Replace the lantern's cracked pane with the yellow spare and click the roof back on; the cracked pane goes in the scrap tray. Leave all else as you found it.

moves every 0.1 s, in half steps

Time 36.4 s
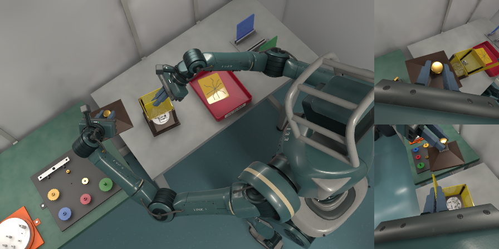C566 R447786396431565468457499590002e552780427 L407790389509564576599500489027e457787308

R503504500
R503504497
R501506499
R501508501
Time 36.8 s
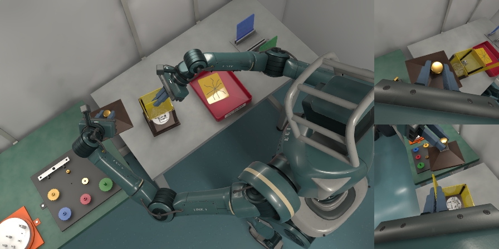C566 R447786396431565468457499590002e552780427 L407790389509564576599500489027e457787308

R500510503
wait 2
R500508503
R501504501500502497500
hold
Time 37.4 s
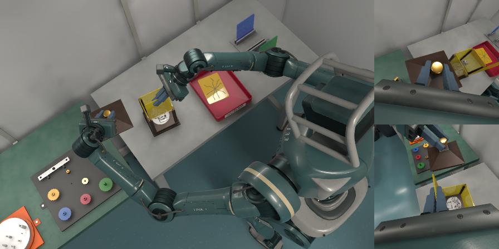C566 R448786396432566469458499591002e552780427 L407790389509564576599500489027e457787308

R501502499
R501500496
hold
R500502500
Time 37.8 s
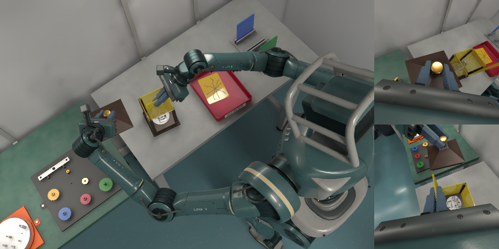C566 R448786396432566469458499591002e552780427 L407790389509564576599500489027e457787308

R499504501
hold
hold
hold
R500508500
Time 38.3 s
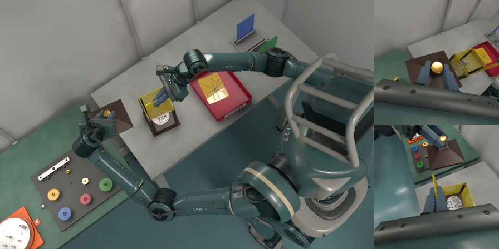C566 R448787396432566469458500591002e552780427 L407790389509564576599500489027e457787308

R500520500
R501540501
R501554501
R500564500500500500500
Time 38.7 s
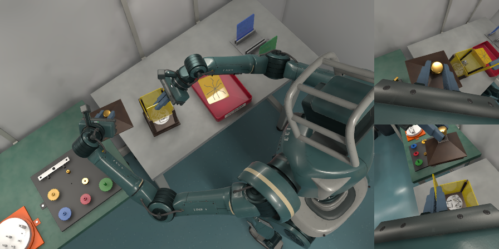C566 R448795396432566469458500591002e554785427 L407790389509564576599500489027e457787308

R500570500e510544490
R500566500e511540492
R499556501e511530494
R500544503
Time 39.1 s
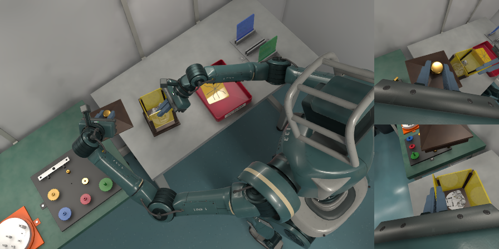C566 R448809396432566469458500591002e556793425 L407790389509564576599500489027e457787308

R500530500
R500518500
R500512500500500500520
hold
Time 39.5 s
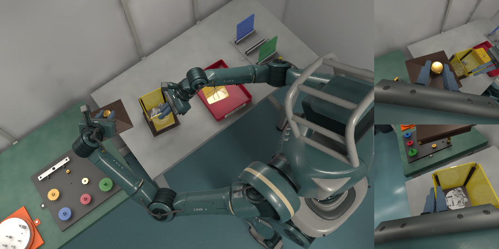C566 R448814396432566469458500591002e557795425 L407790389509564576599500489027e457787308

hold
R500500500
hold
hold
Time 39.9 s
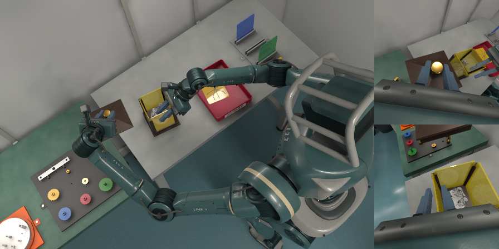C566 R448814396432566469458500591022e557795425 L407790389509564576599500489027e457787308

R508492503 L511500506
R518484507 L523500511
R531470514 L542500520
R544458521 L561500530
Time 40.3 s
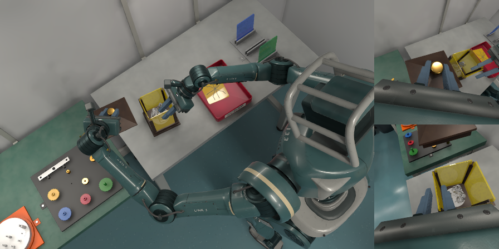C566 R450812397432566469458500591022e559796428 L411790391508564576599500489027e458790307

R557456528 L578500538503500500500
R566460535 L586500544e513532501
R576474543 L588502545501502499500
R581486547 L585504543
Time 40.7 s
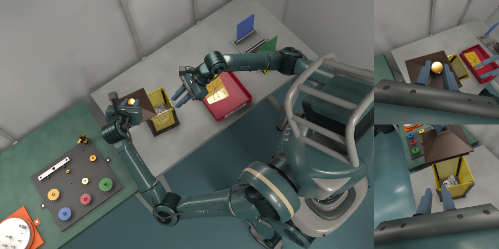C566 R463802404432566469458499591022e570796439 L428790400508564577599500490027e461796307

R576494543500498497500 L576510537
R565496537 L564512530
R547498527 L544512521
R528500517 L525508514
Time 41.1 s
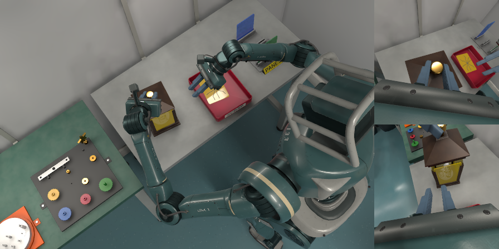C566 R480801413432567468458500591022e582798446 L444792408508564577599500489027e463800308

R511500508 L513506507
R503500503 L504502501
hold
hold
L500502500
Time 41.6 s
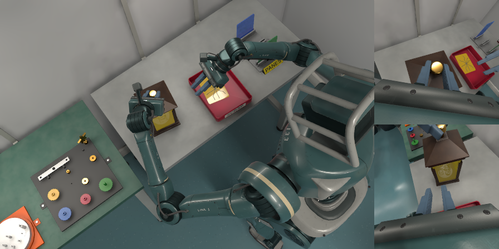C566 R481801414433567468457500590022e583798447 L446793409509564577599500489027e463800308

L499506501
L499510501
L500510500
L500512500
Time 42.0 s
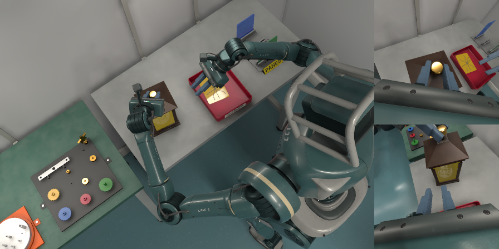C566 R481801414433567468457500590022e583798447 L446795409509564577599500489027e463801308

L500510500
L500508500
hold
hold
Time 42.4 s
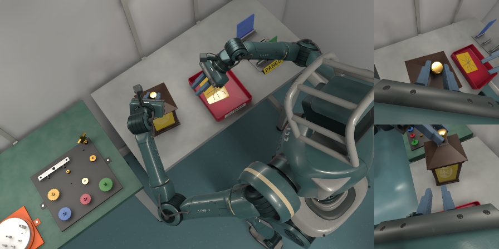C566 R481801414433567468457500590022e583798447 L446797409509564577599500489027e464802307

hold
L500508500
L500518500
L500528500
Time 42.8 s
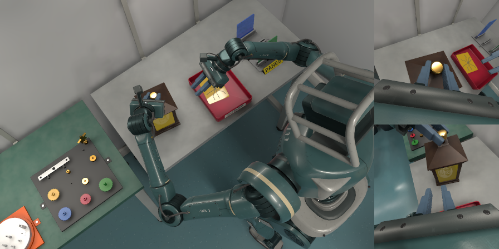C566 R481801414433567468457500590022e583798447 L446797409509563577599500489027e464802307

L500544500
L500552500
L500560500
L501556501e508516503
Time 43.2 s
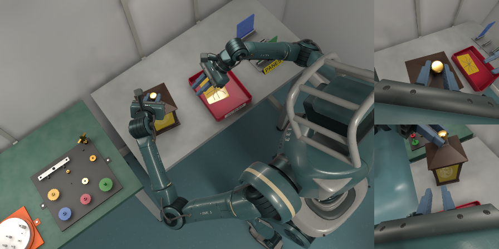C566 R482801414432567468457500590022e583798447 L445798409508559580599501489027e465804305

L501554501486500497500
L501536501
L501518501
L501506501
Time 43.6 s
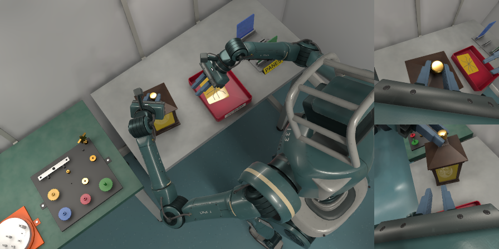C566 R482801414433567468457500590022e583799447 L445799409508561579599500490027e465804306

L503496500
L501492501
L501488501
hold
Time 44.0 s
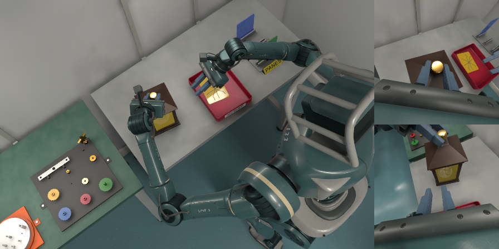C566 R481801414433567468457500590022e583799447 L445798409509565576599499489027e464802308

hold
hold
hold
hold
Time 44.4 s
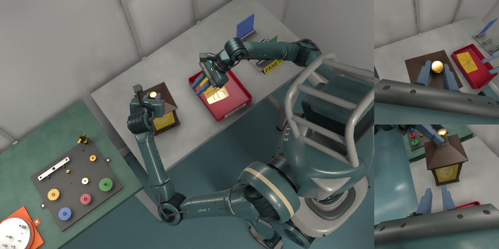C566 R481801414433567468457500590022e583798447 L445798409509564576599499489027e464802308

L500500497
L500506497501500501529
L501504499
hold
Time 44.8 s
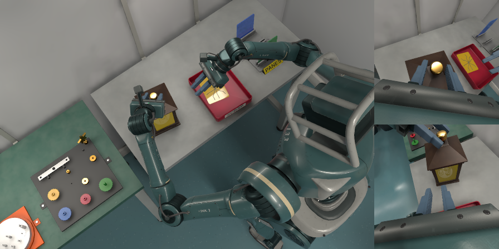C566 R481801414433567468457500590022e583798447 L446798409508564577599500489046e464802307

hold
hold
hold
hold
hold
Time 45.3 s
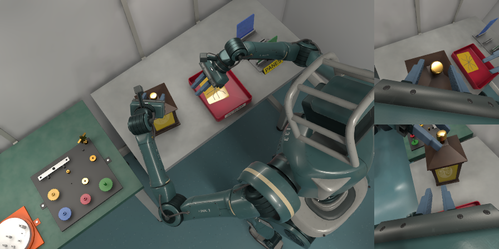C566 R481801414433567468457500590022e583799447 L446798409508564577599500489056e464802307

L499500499
L499492493
L499480484
L497460469
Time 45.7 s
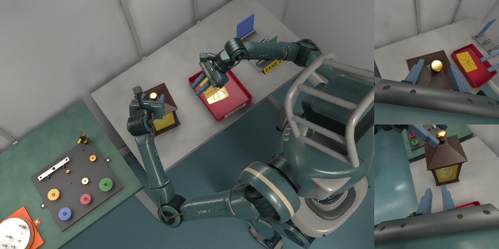C566 R481801414433567468457500590022e583799447 L445795406508564576599500489056e464802306

L496444456
L496436453
L496438456
L497452469e492480494
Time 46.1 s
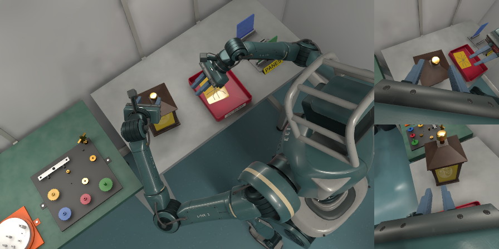C566 R481801414433567468457500590022e583799447 L444783397508564577599500489056e461796301

L499470482
L499488493
hold
L500500500
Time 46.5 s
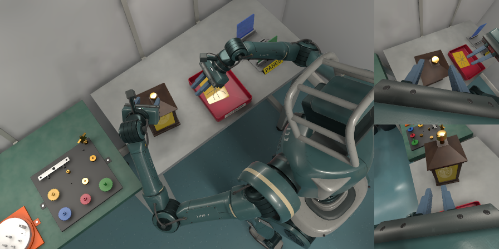C566 R481801414433567468457500590022e583798447 L444779395508564577599500489056e460794301

L500500500
hold
hold
hold
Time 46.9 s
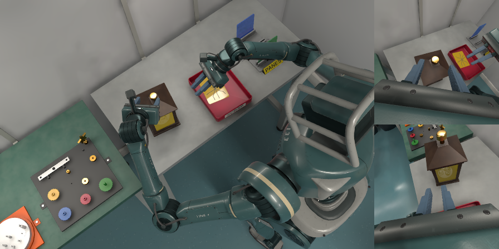C566 R481801414433567468457500590022e583798447 L444779395508564577599500489056e460794301

hold
hold
hold
hold
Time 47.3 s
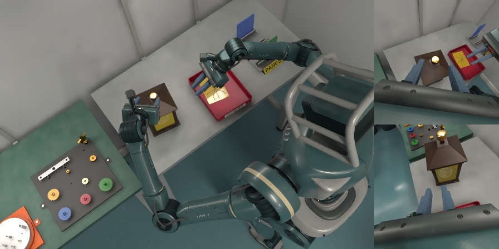C566 R481801414433567468457500590022e583798447 L444779395508564577599500489056e460794301

done
